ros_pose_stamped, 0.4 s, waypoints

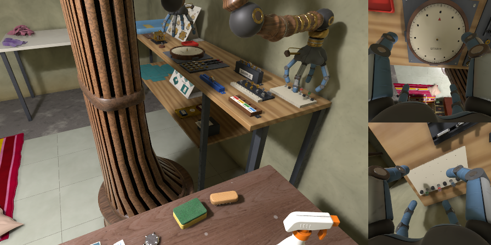R 652 -443 986, 0 0 -100, 98 20 0, 128, tips 0 -79 179, 69 0 179, 0 68 179, -69 0 179. L 550 461 1071, 0 0 -100, 64 -77 0, 195, tips 0 110 179, 110 0 179, 0 -110 179, -110 0 179. Base. Camera -394 -981 1447, 47 69 -55, 82 -57 0
right_pose: {position: {x: 0.6524, y: -0.4433, z: 0.9857}, orientation: {x: -0.633, y: -0.775, z: -0.001, w: 0.000}}
right_gripper: {position: 0.1279}
right_thumb: {thumb_x: 0.0000, thumb_y: -0.0791, thumb_z: 0.1788}
right_index: {index_x: 0.0686, index_y: -0.0001, index_z: 0.1787}
right_middle: {middle_x: 0.0003, middle_y: 0.0684, middle_z: 0.1787}
right_ring: {ring_x: -0.0692, ring_y: 0.0001, ring_z: 0.1787}
left_pose: {position: {x: 0.5502, y: 0.4606, z: 1.0712}, orientation: {x: 0.940, y: 0.341, z: -0.001, w: 0.000}}
left_gripper: {position: 0.1954}
left_thumb: {thumb_x: 0.0000, thumb_y: 0.1097, thumb_z: 0.1788}
left_index: {index_x: 0.1098, index_y: 0.0000, index_z: 0.1788}
left_middle: {middle_x: 0.0000, middle_y: -0.1098, middle_z: 0.1788}
left_ring: {ring_x: -0.1098, ring_y: 0.0000, ring_z: 0.1788}
base: {forward: 0.0000, left: 0.0000, turn_left: 0.000}

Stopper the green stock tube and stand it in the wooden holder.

right_pose: {position: {x: 0.6588, y: -0.4587, z: 0.9839}, orientation: {x: -0.514, y: -0.858, z: -0.001, w: 0.000}}
right_gripper: {position: 0.0941}
right_thumb: {thumb_x: 0.0000, thumb_y: -0.0615, thumb_z: 0.1788}
right_index: {index_x: 0.0496, index_y: -0.0001, index_z: 0.1788}
right_middle: {middle_x: 0.0003, middle_y: 0.0494, middle_z: 0.1788}
right_ring: {ring_x: -0.0501, ring_y: 0.0001, ring_z: 0.1788}
left_pose: {position: {x: 0.5502, y: 0.4611, z: 1.0710}, orientation: {x: 0.940, y: 0.341, z: -0.001, w: 0.000}}
base: {forward: -0.0002, left: -0.0002, turn_left: 0.000}
